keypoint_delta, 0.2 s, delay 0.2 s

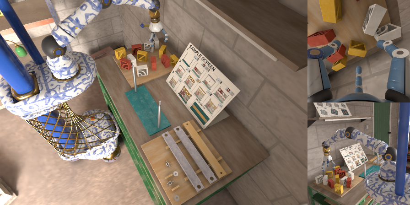R 28 850 1144, 9 100 3, 59 -8 81, 97, tips 0 -57 146, 49 29 147, -49 28 147. Base. Camera 992, 0 81 58, 100 0 0

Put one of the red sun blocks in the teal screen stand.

R567499419546495473434507526t500500500i500500500m500500500 B500500500
